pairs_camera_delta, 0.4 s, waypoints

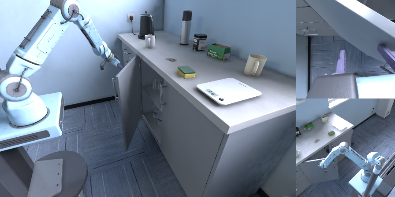R -212 -235 1153, 52 48 70, 55 45 -71, 71. Base. Camera 1223, -1 -84 -54

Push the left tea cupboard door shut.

position x=+92 y=+14 z=-8 rotation rx=+7.1 ry=+13.7 rz=-6.0 grip=+1 | base forward=+0 left=+0 turn_left=+0.0
